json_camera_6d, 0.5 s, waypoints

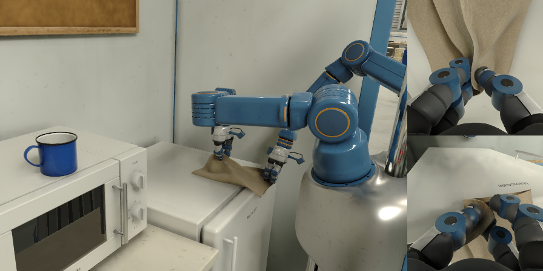R 258 152 1373, -31 94 10, -45 -6 -89, 0, tips 0 -2 114, 15 27 117, -18 12 121. L 69 69 1401, -4 95 30, -49 24 -84, 0, tips 0 10 118, 15 -12 121, -16 -11 121. Camera 1426, 5 -95 -31
{"right": {"position": [0.258, 0.152, 1.373], "rotation": [0.836, 0.323, -0.444, -0.450, -0.059, -0.891], "gripper": 0.000, "thumb": [0.000, -0.002, 0.114], "index": [0.015, 0.027, 0.117], "middle": [-0.018, 0.012, 0.121]}, "left": {"position": [0.069, 0.069, 1.401], "rotation": [0.872, 0.176, -0.457, -0.489, 0.243, -0.838], "gripper": 0.000, "thumb": [0.000, 0.010, 0.118], "index": [0.015, -0.012, 0.121], "middle": [-0.016, -0.011, 0.121]}}

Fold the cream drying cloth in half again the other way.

{"right": {"position": [0.258, 0.152, 1.373], "rotation": [0.836, 0.323, -0.444, -0.450, -0.059, -0.891], "gripper": 0.000, "thumb": [0.000, -0.001, 0.115], "index": [0.015, 0.027, 0.117], "middle": [-0.015, 0.006, 0.119]}, "left": {"position": [0.058, 0.068, 1.383], "rotation": [0.872, 0.176, -0.457, -0.489, 0.243, -0.838], "gripper": 0.000, "thumb": [0.000, -0.005, 0.108], "index": [0.015, 0.002, 0.114], "middle": [-0.015, 0.002, 0.114]}}
